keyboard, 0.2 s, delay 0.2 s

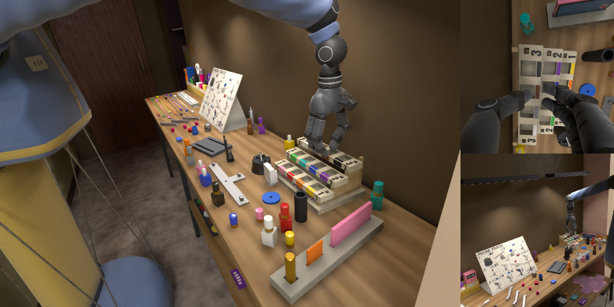R 242 363 701, 0 100 0, -92 0 -38, 18, tips 0 -21 176, 15 20 178, -15 20 178. Base. Camera 1323, -6 45 89, 99 13 0

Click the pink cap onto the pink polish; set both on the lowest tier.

> a32 s19 e1 z12
